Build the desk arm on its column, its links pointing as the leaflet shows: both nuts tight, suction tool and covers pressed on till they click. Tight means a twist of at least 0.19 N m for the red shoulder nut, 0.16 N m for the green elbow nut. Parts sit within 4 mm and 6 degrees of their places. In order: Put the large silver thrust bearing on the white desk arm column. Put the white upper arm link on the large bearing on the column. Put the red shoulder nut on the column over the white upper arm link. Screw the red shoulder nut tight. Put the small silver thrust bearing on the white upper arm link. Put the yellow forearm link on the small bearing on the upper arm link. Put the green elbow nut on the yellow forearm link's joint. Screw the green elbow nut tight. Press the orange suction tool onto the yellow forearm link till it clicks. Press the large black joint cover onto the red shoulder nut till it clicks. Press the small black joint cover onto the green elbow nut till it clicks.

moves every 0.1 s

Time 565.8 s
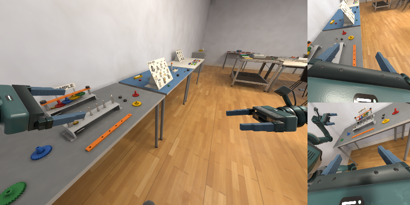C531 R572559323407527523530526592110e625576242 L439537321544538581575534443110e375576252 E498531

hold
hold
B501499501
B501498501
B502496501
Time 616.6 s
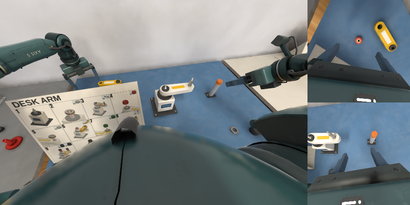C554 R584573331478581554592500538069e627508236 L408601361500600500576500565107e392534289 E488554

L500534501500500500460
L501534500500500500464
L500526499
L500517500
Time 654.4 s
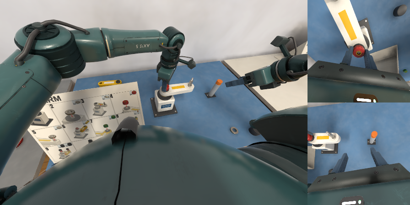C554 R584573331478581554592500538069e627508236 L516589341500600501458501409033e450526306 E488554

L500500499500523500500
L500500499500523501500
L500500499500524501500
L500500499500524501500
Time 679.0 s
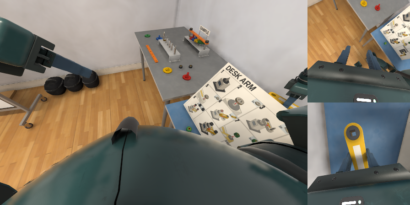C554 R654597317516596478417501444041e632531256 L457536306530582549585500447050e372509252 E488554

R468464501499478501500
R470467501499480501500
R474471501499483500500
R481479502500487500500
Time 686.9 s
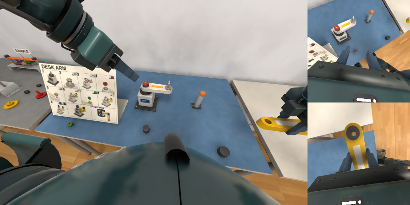C549 R609578294527596497489500401041e634535232 L485538315545582535561501420050e387511295 E509549

R453496529500477500500
R452497529500477501500
R453497529500478501500
R452497529501477501500e483493546 Le501500500
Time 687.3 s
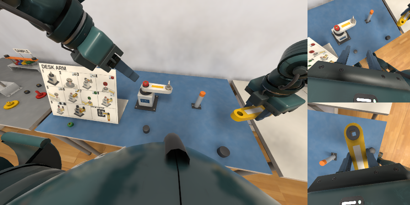C549 R591577305526596505520500402041e630535254 L485538315545582535561501420050e387511295 E509549

R452496529501477501500e480488543
R452496529500477500500e478491542
R452497529500477500500e474495541
R453497528501478501500e473496536
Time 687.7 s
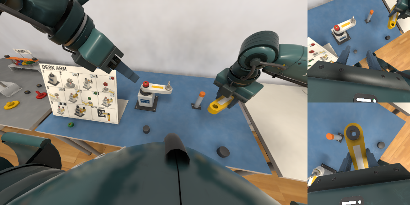C549 R568576319522597514556500417041e620532273 L485538315545582535561500420050e387511295 E509549

R453496528501478501500
R452496528501477500500
R451496529500477500500
R452497528500477501500
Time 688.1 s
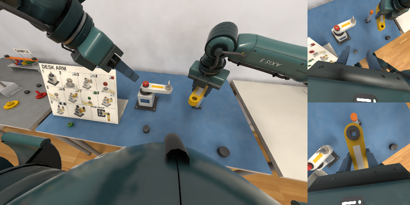C549 R547574332515597521581500441041e606530288 L485538315545582535561501420050e387511295 E509549

R453497528501477501500
R453498527501478501500
R456501525501479501500
R462505522500482501500
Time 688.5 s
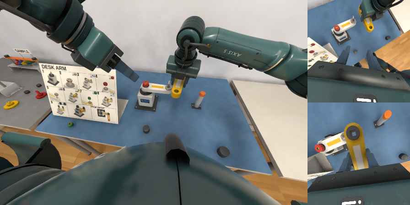C549 R527574344507597525596501471041e590530298 L485538315545582535561501420050e387511295 E509549

R476510515500489500500
R490512507501495500500
R498508502
hold
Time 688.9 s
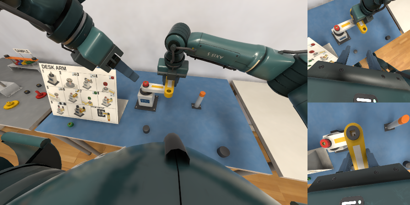C549 R520578348504597526598501482041e585532301 L485538315545582535561501420050e387511295 E509549

hold
R499504501500499500500
R499508502499499500500
R499513502
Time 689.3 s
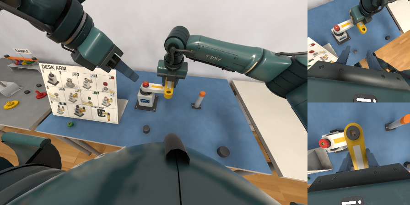C549 R520580349503597525598501483041e585533301 L485538315545582535561500420050e387511295 E509549

R499515501
R500511500
hold
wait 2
R500500499
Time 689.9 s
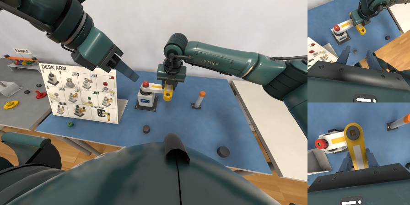C549 R520584349503597525598501483041e584535301 L485538315545582535561500420050e387511295 E509549

R500502499
R500504499
R500505500
R500504500
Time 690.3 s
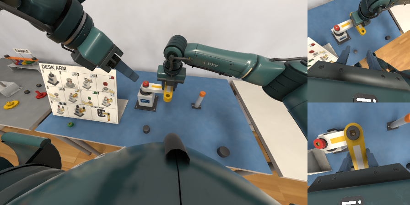C549 R520585349503597525598501483041e585536301 L485538315545582535561500420050e387511295 E509549

hold
hold
hold
R500504500
R500508500
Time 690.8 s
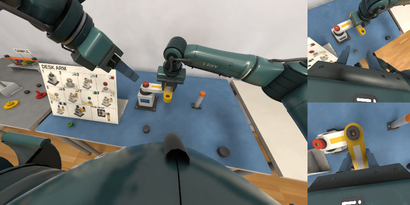C549 R520586349503597525598501483041e585537301 L485538315545582535561500420050e387511295 E509549

R500510500
R499510500
R499509500
R500508500
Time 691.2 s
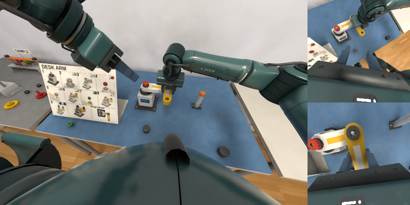C549 R519590348503597525598501483041e584539301 L485538315545582535561500420050e387511295 E509549

R500505500
hold
hold
R500501500500500500518
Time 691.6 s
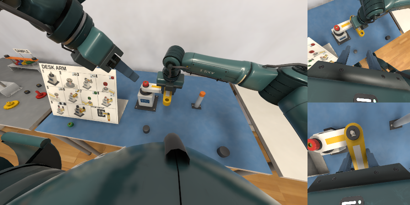C549 R519592349503597526598501483041e584539301 L485538315545582535561500420050e387511295 E509549

hold
hold
hold
hold
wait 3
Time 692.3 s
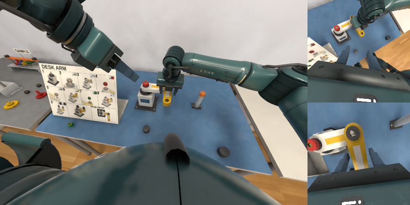C549 R519592349503597526598501483059e585539301 L485538315545582535561500420050e387511295 E509549

R501486499 L489508504498496501492
R505473496502499500500 L477517509496492501500
R519472487507497499500 L466525513494489501500
R534479479513495498500 L460530515493487502500
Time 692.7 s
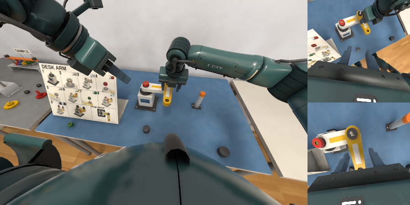C549 R523584346503595530599501485059e590535298 L476544319541584535568497427042e382517290 E509549

R542484474515494498500 L458532515493485503500
R542487472516494498500 L457533514492485503500
R539489473515494498500e546494462 L456533513492485502500
R536491476513495498500 L456533512493485502500
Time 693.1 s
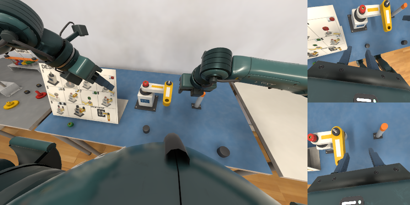C549 R540577334502586552600501494059e611532284 L457558325530590532583492445042e373527279 E509549

R527493482509497499500 L456533510493485503500
R517495488506498499500 L456534509492484503500
R508498495 L456534507492484503500
L456535506492485503500
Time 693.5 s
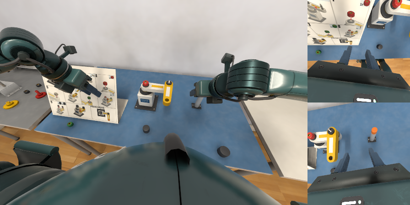C549 R549574328501580560600500498059e620532273 L438573330520594527594490467042e369533268 E509549

L457534505493485503500
L456534503493485503500
L456534501492485502500
L457535500492485502500
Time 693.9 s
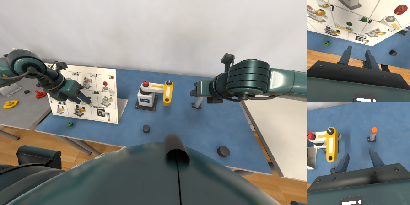C549 R549574328501580560600500498059e620532273 L419588331511597520599491490042e367535261 E509549

L457536498492485503500
L457535497493485503500
L457535495493485503500
L459534494493485502500
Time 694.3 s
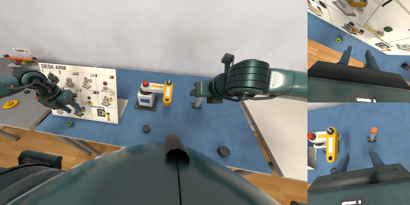C549 R549574328501580560600500498059e620532273 L400604331504599510599495514042e367535258 E509549

L461532493493486502500
L466529493494488502500
L475521495496491502500
L484513497497494502500
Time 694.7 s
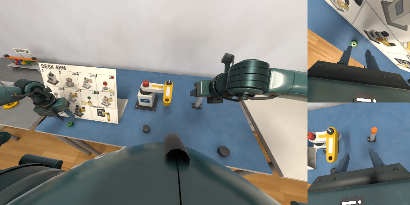C549 R549574328501580560600500498059e620532273 L385616328501600501595499532042e367536259 E509549

L493506499
hold
hold
hold
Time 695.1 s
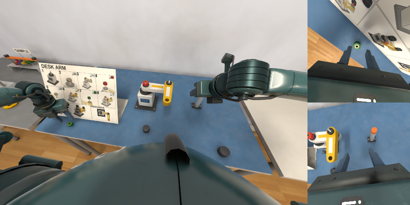C549 R549574328501580560600500498059e620532273 L383618328500600500594500534042e367536260 E509549

L498508499
L496517498
L497521497
L498519498500500500503
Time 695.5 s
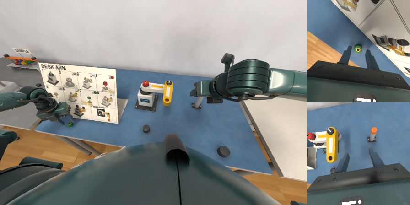C549 R549574328501580560600500498059e620532273 L382625327500600500594500534044e368536261 E509549

L499516499
L500512500500500500495
L500506500
hold
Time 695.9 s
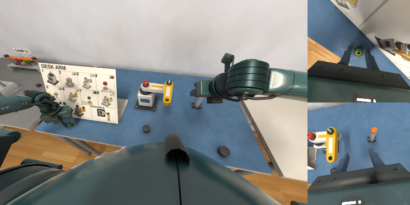C549 R549574328501580560600500498059e620532273 L382629327500600500594500534040e368537264 E509549

hold
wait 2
L500500500500500500460
hold
hold
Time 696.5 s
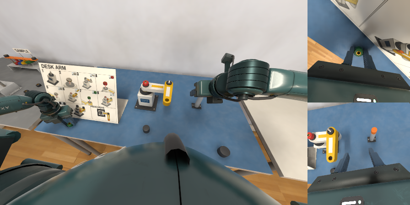C549 R549574328501580560600500498059e620532273 L382629327500600500594500534028e368536263 E509549

hold
hold
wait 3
L500486500
L500471500
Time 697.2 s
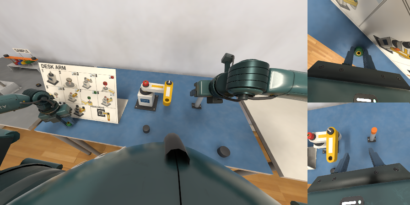C549 R549574328501580560600500498059e620532273 L382625327500600500594500534027e368536262 E509549

L500459500500499500500
L501452501500497499500
L504449501500496500500
L510450503500495500500
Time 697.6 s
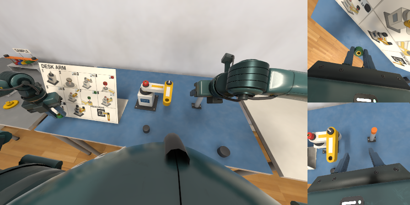C549 R549574328501580560600500498059e620532273 L383604327500600501593500538027e367534255 E509549

L523457506499495500500
L537466509499494500500
L546475511499494500500
L550482512500495500500
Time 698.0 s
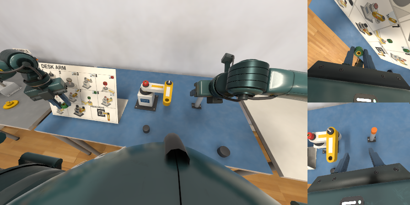C549 R549574328501580560600500498059e620532273 L400590331500600500589500546027e367534261 E509549

L552486513500496500500
L552489513500495500500
L552489513500495499500
L552489512500496499500
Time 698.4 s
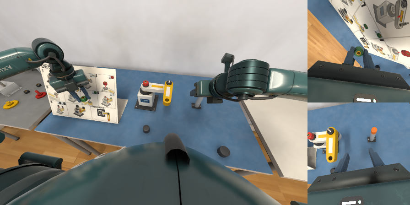C549 R549574328501580560600500498059e620532273 L423585336500600500585500552027e372535277 E509549

L552489512500496500500
L552489512500495500500
L552489513500495500500
Re501500500 L552489513500495500500e531481539
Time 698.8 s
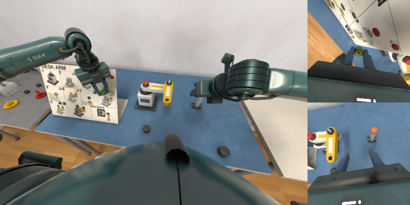C549 R549574328501580560600500498059e620532273 L446580341499600500582501558027e383534296 E509549

L552489512500495500500e533478536
L552489512501495500500
L551490512500496500500
L552488513500496499500
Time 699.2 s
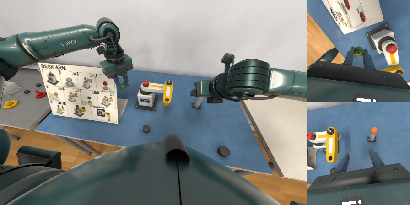C549 R549574328501580560600500498059e620533273 L469575346499600499577501564027e400527311 E509549

L552489513501495499500
L552489513501495500500
L552489513501496500500
L552489512501496500500
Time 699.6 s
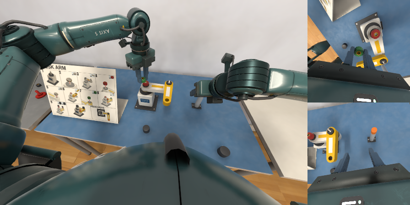C549 R549574328501580560600500498059e620533273 L492570351499600500573501569027e421524321 E509549

L552489512501495500500
L551490513500495500500
L552492513500496499500
L551497513501496499500
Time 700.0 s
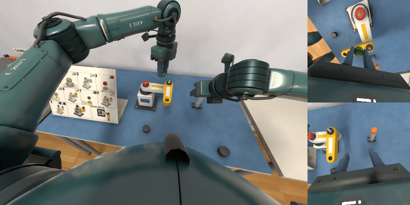C549 R549574328501580560600500498059e620533273 L512567355499600499568502573027e445522325 E509549

L544508511501496500500
L533519509501497500500
L517522506
L505519503
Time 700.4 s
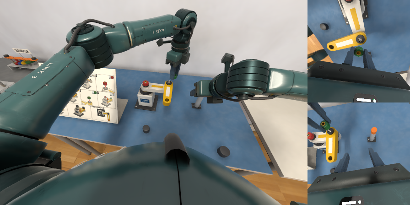C549 R549574328501580560600500498059e620533273 L526572359499600500565501576027e461524323 E509549

L499511501
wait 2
L500500500
L499500501
L494501505
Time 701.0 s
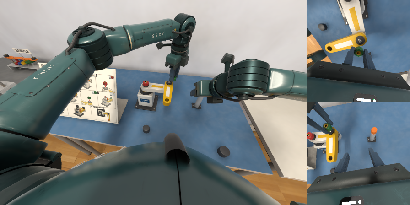C549 R549574328501580560600500498059e620533273 L526575359499600500565501576027e461526324 E509549

L488503509
L489505508
L494507504501500500500
hold
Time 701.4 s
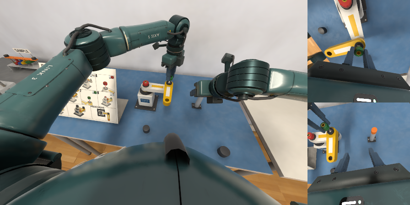C549 R549574328501580560600500498059e620533273 L523577362499600500565500576027e458527324 E509549

hold
hold
L500501501
L500503501
L501505500
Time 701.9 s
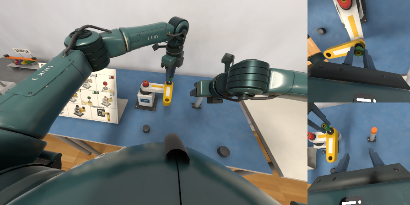C549 R549574328501580560600500498059e620533273 L522578362499600501565500576027e458527324 E509549

L501506500
L500507500
L499507500
hold
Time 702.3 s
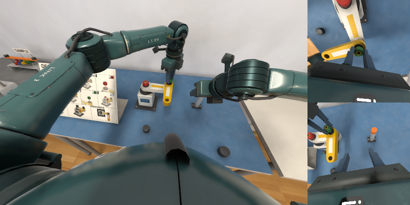C549 R549574328501580560600500498059e620533273 L522581362499600501565500576027e458529324 E509549

L500501500
L500501500500500501500
hold
hold
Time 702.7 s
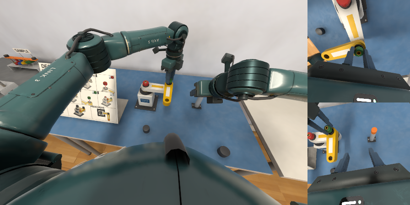C549 R549574328501580560600500498059e620533273 L522581362499600500565500576027e458529324 E509549

L500500500500522500500
L500500500499545501500
L500501500499553501500
L500500500499553501500
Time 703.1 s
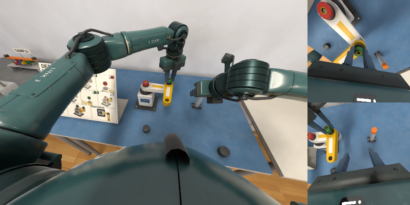C549 R549574328501580560600500498059e620533273 L523581362499600500594501533027e458529324 E509549

L500500500499553501500
L500500500499554501500
L500500500499554501500
L500500500499554501500
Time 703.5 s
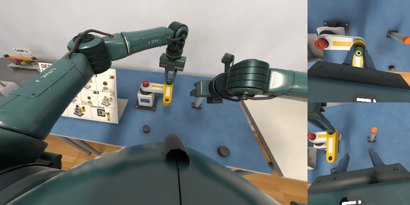C549 R549574328501580560600500498059e620533273 L523581362499600500589501455027e458530324 E509549

L500500500499554501500
L500500500499554501500
L500500500499553502500
L500500500499553501500
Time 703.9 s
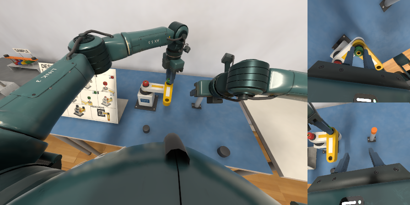C549 R549574328501580560600500498059e620533273 L523581362499600500530501405027e459530324 E509549

L500500500499554501500
L500501500499554501500
L500500500499554500500
L500500500499554500500
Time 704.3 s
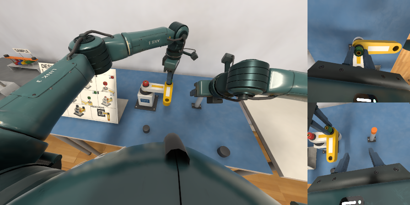C549 R549574328501580560600500498059e620533273 L523581362498600501460500408027e458530324 E509549

L500501500499553501500
L500500500499553501500
L500500500498554501500
L500500500498554501500
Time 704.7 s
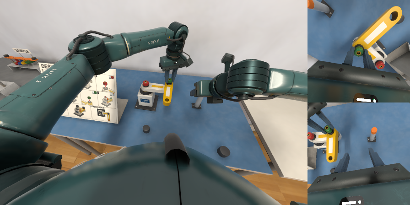C549 R549574328501580560600500498059e620533273 L523581362499600501403499475027e458530324 E509549

L500500499499554501500
L500500499499554501500
L500500500499553502500
L500500500499549502500
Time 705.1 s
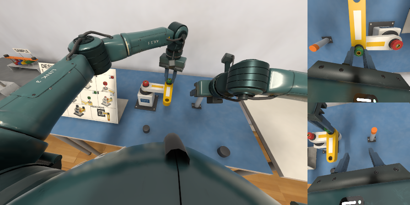C549 R549574328501580560600500498059e620533273 L523582362499600500415499553027e458530324 E509549

L500500500499531501500
L500500500500511501500
hold
hold
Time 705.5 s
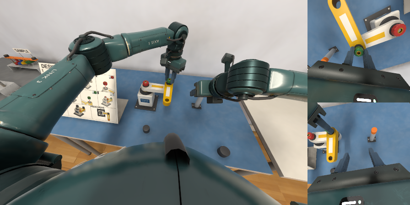C549 R549574328501580560600500498059e620533273 L523582362499600500433499574027e458530324 E509549

L500500500500499500514
L500500500500495500510
L500500500501476500500
L500500500501456500500
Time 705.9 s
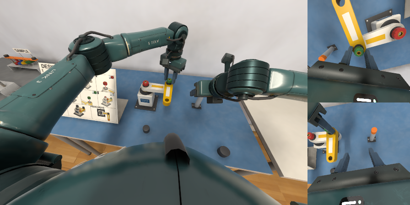C549 R549574328501580560600500498059e620533273 L523582362499600500422499563037e458530324 E509549

L500500500501448500500
L500500500501447500500
L500500500501446500500
L500500500501446500500
